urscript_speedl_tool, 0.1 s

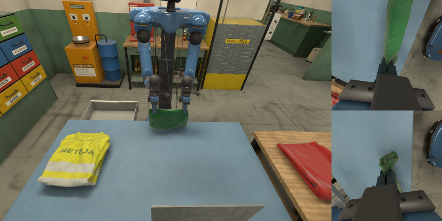R -47 720 833, 1 96 -27, -4 27 96, 9. L 167 722 846, 1 96 -27, -4 27 96, 7. Base. Camera 1690, 3 65 76, 100 -5 0

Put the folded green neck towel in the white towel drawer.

speedl(in_tool([0.000, 0.000, 0.000, 0.00, 0.00, 0.00]), a=5) # right
rq_move(242) # right
speedl(in_tool([0.000, 0.000, 0.000, 0.00, 0.00, 0.00]), a=5) # left
rq_move(243) # left
set_base([0.000, 0.000, 0.00])
